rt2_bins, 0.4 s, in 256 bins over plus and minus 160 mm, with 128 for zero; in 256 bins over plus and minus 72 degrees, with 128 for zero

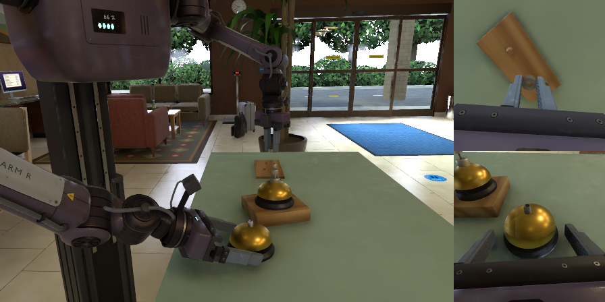R 370 54 20, 45 79 -42, 87 -50 -1, 110. L 168 501 81, 0 1 -100, 100 -9 0, 22. Base. Camera 694 -385 352, -61 75 -26, 78 63 -2

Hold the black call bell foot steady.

0 131 134 124 128 128 128 0 159 65 145 128 128 157 255 128 128 128
